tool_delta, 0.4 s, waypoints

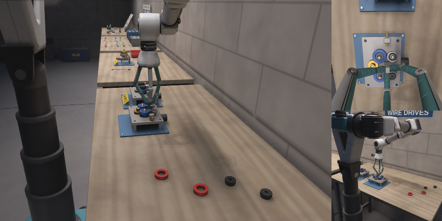R -59 365 968, 0 100 0, 95 0 -31, 6, tips 0 -8 199, 11 6 199, -7 5 199. Base. Camera 1281, 1 38 92, 100 -2 0

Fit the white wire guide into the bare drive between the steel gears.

R500499503500500503494t500510497i487489494m511494496 B500500500
